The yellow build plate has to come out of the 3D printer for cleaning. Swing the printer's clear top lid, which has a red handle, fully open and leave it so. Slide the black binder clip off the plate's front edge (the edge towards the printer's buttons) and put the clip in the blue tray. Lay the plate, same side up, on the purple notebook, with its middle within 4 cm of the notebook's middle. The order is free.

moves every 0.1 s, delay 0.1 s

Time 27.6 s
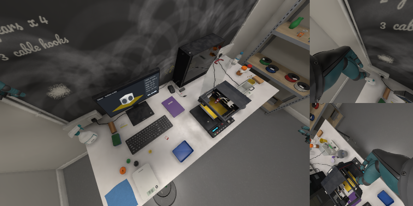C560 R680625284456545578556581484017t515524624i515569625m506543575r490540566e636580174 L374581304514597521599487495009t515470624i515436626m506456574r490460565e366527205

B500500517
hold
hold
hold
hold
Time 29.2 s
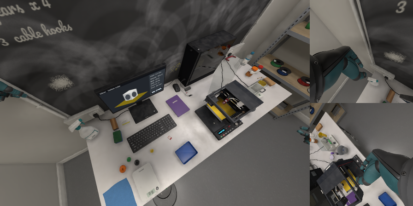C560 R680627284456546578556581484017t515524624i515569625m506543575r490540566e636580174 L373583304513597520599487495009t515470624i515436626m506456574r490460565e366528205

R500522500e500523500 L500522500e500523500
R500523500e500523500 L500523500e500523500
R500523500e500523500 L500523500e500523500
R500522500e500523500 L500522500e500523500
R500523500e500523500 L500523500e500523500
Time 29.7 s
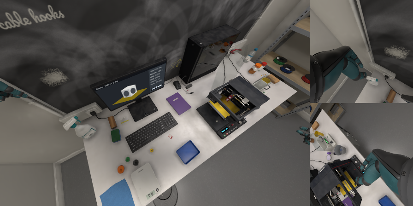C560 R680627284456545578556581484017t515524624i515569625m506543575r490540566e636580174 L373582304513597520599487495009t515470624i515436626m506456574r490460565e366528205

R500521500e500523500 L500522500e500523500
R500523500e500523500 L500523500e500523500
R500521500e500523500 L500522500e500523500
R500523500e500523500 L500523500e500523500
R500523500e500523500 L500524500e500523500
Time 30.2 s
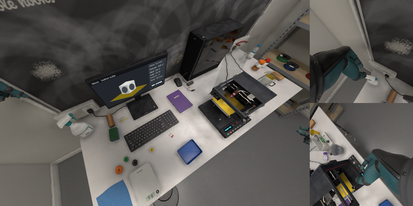C560 R680627284456545578556581484017t515524624i515569625m506543575r490540566e636580174 L373582304514597520599487495009t515470624i515436626m506456574r490460565e366528205

R500525500e500523500 L500524500e500523500
R500522500e500523500 L500522500e500523500
R500523500e500523500 L500522500e500523500
R500522500e500523500 L500522500e500523500
R500524500e500523500 L500524500e500523500
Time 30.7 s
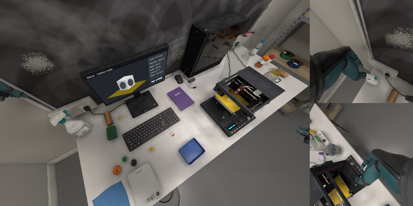C560 R680627284456545578556581484017t515524624i515569625m506543575r490540566e636580174 L373582304514597520599487495009t515470624i515436626m506456574r490460565e366528205

R500522500e500523500 L500523500e500523500
R500523500e500523500 L500523500e500523500
R500522500e500523500 L500521500e500523500
R500522500e500523500 L500521500e500523500
R500519500e500523500 L500520500e500522499
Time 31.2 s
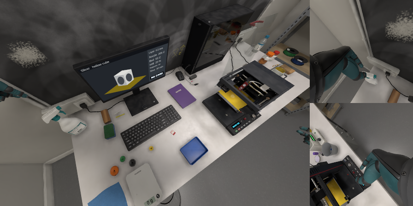C560 R680627284456545578556581484017t515524624i515569625m506543575r490540566e636580174 L373582304514597520599487495009t515470624i515436626m506456574r490460565e366528205

R500516500e500523500 L500517500e501521499
R500511500e500516500 L500511500e501515499
R500506500e500508500 L500505500
L500501500
hold
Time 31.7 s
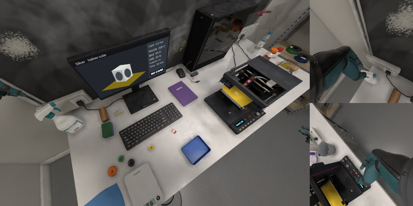C560 R680625284456545578556581484017t515524624i515569625m506543575r490540566e636580174 L373580304514597520599487495009t515470624i515436626m506456574r490460565e367527205

hold
hold
R483512510503499507500
R466522520505499513500
R455529526506500518500e504489511
R455528525506502519500e505483513
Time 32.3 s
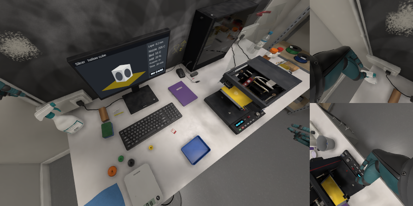C560 R669631290450534579543589489017t515524624i515569625m506543575r490540566e637578176 L373581304513597520599487495009t515470624i515436626m506456574r490460565e367527205

R458527523504504520500e505485517
R460525522502505520500e504491520
R462522522501507519500
R466521519500507518500
R478514511499505512500
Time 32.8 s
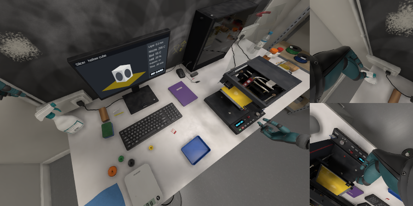C560 R649643302450514585510599490017t515524624i515569625m506543575r490540566e639574186 L373581304513597520599487495009t515470624i515436626m506456574r490460565e367527205

hold
hold
hold
hold
R494497514
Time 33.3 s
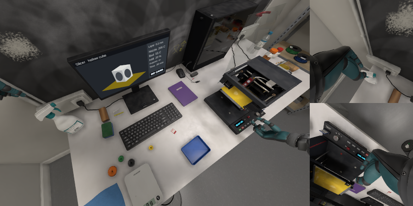C560 R647644302451513586506599489017t515524624i515569625m506543575r490540566e639574187 L373581304514597520599487495009t515470624i515436626m506456574r490460565e366527205

R489494527
R486492534
R488494530
R489497523
R491499517
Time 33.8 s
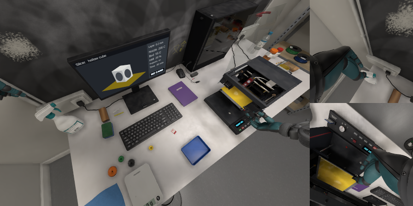C560 R641642316450513586506599489017t515524624i515569625m506543575r490540566e640572198 L373581304513597520599487495009t515470624i515436626m506456574r490460565e366527205

R493499515
R493500513
R495500509
hold
hold
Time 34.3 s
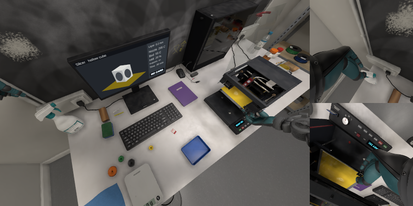C560 R638642321451513586506599489017t515524624i515569625m506543575r490540566e639571203 L373581304513597520599487495009t515470624i515436626m506456574r490460565e367527205

Rt500504500i500495500
hold
Ri500495500
Rt500503501i501494500
Rt500503500i501494500
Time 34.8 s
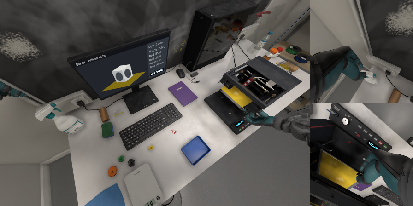C560 R638642321451513586506599489010t515528624i515563626m506543574r490540566e639571203 L373581304514597520599487495009t515470624i515436626m506456574r490460565e366527205

Rt500504500i501494500
Rt500505500i500494500
Ri500495500
Rt500504500i501494500
Ri500499499
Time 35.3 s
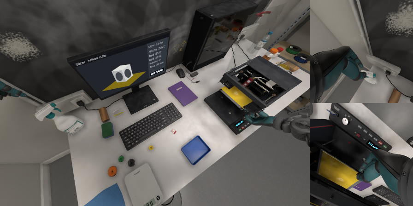C560 R638642321451513586506599489002t515533625i516557627m506543574r490540566e639571203 L373581304514597520599487495009t515470624i515436626m506456574r490460565e366527205

Rt501516494i503482492m500500498r500500498
Rt504532485i507467481m500500497r500500497
Rt506542475i510458471m500500497
Rt506541476m500500497r500500497
Rt506540477m500500497r500500497
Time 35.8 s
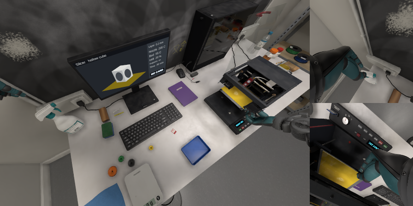C560 R638641321451512586506599489000t515537623i516556625m506544571r490540563e639571203 L373581304514597520599487495009t515470624i515436626m506456574r490460565e366527205

Ri510458471m500500497
Rm500500497r500500497
hold
R502501497t506539477m500500497r500501497
R504501492
R507501488
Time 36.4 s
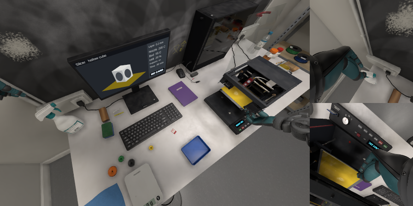C560 R638641321451512586506599489000t515537623i516556626m506544567r490541559e639571202 L373581304513597520599487495009t515470624i515436626m506456574r490460565e367527205

R509501484m500500497r500501498
R509501484
hold
Rt506538478m500501499r500501499
hold
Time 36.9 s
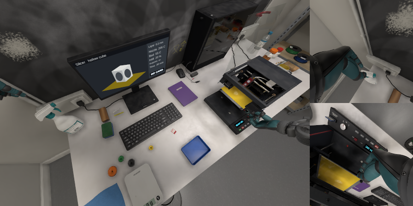C560 R641642316451513586506599489000t515538623i516556626m506544563r490542556e639572198 L374581304514597520599487495009t515470624i515436626m506456574r490460565e366527205

hold
hold
hold
R508500486t504532484i508462478m500500499
R515500475t503525489i506469484
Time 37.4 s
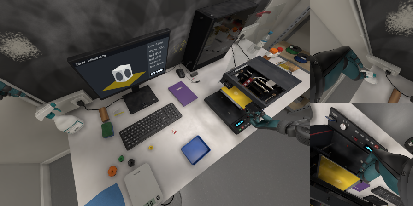C560 R641642316451513586506599489000t515538623i516556626m506545563r490543556e640572197 L374581304514597520599487495009t515470624i515436626m506456574r490460565e366527205

R514501476t502518493i504475489
R505500490t502515494i503479491
Rt502513496i502483493
Rt503512496i500485494
Rt505510497i498487495
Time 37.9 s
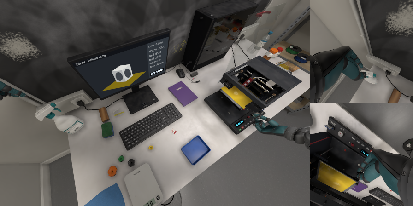C560 R645642309451513586506599489000t513535624i518554626m506545562r490543556e640573192 L373581304514597521599487495009t515470624i515436626m506456574r490460565e366527205

R490502495497500498500t505505499i500494498m500500501
R471503488491500495500t504504499i500496498m500500502r500500502
R455504482486500493500i501496499m500499504r500499503
R448505480484500491500t500505499r500499503
R448505480483500491500m500499503r500499502
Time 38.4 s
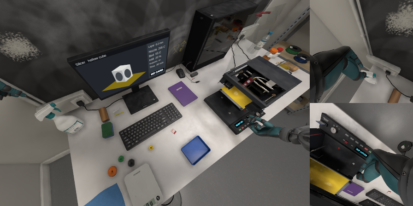C560 R633643304452527583513596476002t517534624i516556626m507544565r490542558e639573185 L373581304513597520599487495009t515470624i515436626m506456574r490460565e367527205

R449505480483500490500t500505499i501494498
R449505480483500490500t500506499m500500501
R448506480483500491500t500507498i500493497
R448506481483500491500m500501499
R448506481483500491500i501493498r500500499
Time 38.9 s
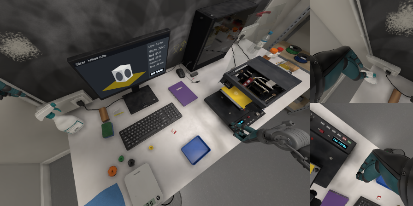C560 R607647293459557571528582450001t516534625i516555626m507544567r490542559e639572189 L373581304513597520599487495009t515470624i515436626m506456574r490460565e366527205

R447506481483500491500t500508498m500500498
R447506480483500491500i501492498r500501498e498492549 Le500501500
R447506480483500491500t501508498m500500498e494489556
R448506481483500490500i501491497
R447507481483500491500t501509497
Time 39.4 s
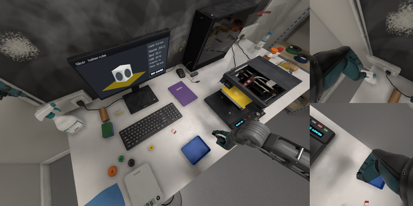C560 R582651282471581551540559430001t516534625i516555626m507544565r490543557e637568214 L374581304513597520599487495009t515470624i515436626m506456574r490460565e366527205

R447507481483500491500m500500499r500500499
R456506484486500493500
R476503491492500496500
R493501497
hold
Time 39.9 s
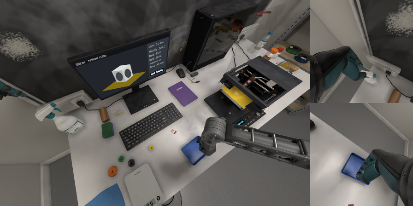C560 R563654274482593533546538420001t516534624i516555626m507545564r490543556e628568236 L373581304513597520599487495009t515470624i515436626m506456574r490460565e367527205

hold
R497514498
R495528496
R494535493e491512513
R495531494
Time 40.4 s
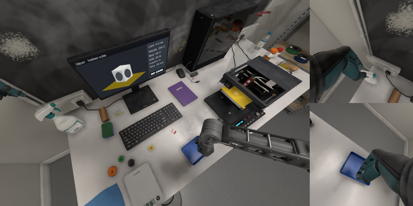C560 R562661273481593532546538420001t516534624i516555626m507545564r490543556e627571239 L374581304513597520599487495009t515470624i515436626m506456574r490460565e366527205

R497523497500500500500
R499518498
R500514500
R500513500t500506498i501493497
R500508500t500502499i500498499
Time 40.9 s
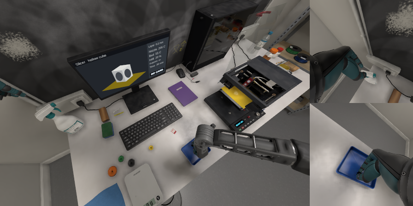C560 R560671271481593532546537419001t516534624i516555626m507545564r490543556e624575242 L373581304513597520599487495009t515470624i515436626m506456574r490460565e366527205

Rt500499500i500501500
Rt500497500i499504500
Rt500495500i499505500
Rt500495500i499509500m500500502r500499504
Rt499499500i499506500m500499507r500498506
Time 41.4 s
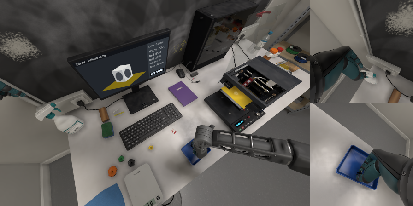C560 R560673271481593532546537419008t516529624i516559626m507545564r490543556e624575242 L373581304514597520599487495009t515470624i515436626m506456574r490460565e366527205

Rt500502500i500503500r500498507
Rt499503500m500500503r500499505
Rm500500502r500500504
Rm500500502
hold
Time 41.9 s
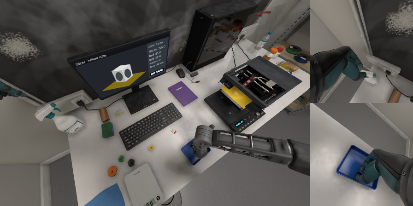C560 R560673271481593532546537419008t515531624i516564626m507544570r490540565e624575242 L373581304514597520599487495009t515470624i515436626m506456574r490460565e366527205

Rm499500502
Rm499500502
R500495500m500500502
R500487500m500500502
R500476500
R500468500
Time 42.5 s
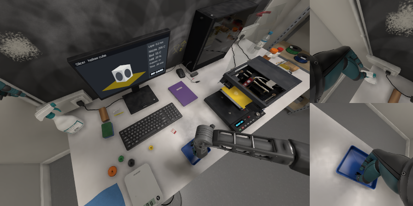C560 R560670271481593532546537419008t515531624i516563626m506543574r490541566e625573240 L373581304514597520599487495009t515470624i515436626m506456574r490460565e366527205

R500462501
R500458501
R500465500e505484492
R500481500
hold
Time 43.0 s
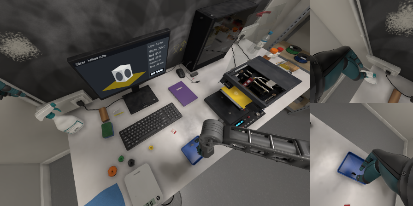C560 R561652271481593532546538420008t515531624i516563626m506543574r490541566e628567236 L373581304514597520599487495009t515470624i515436626m506456574r490460565e366527205

hold
hold
hold
Rt500495501i500506501m500500504
Rt500483502i500520502m499504521
Rt500468501i502532501m498527543
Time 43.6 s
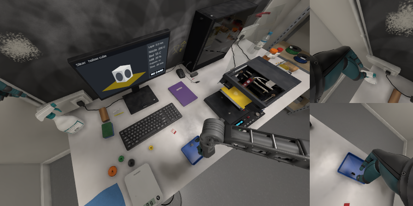C560 R561652271481593532546537420016t515526625i516570627m506543581r490541566e628567236 L373581304514597520599487495009t515470624i515436626m506456574r490460565e366527205

Rt500464498i506533498m498551545
Rt500472497i506522497m499553529
Ri506512497m502540509
Rm502520500
hold
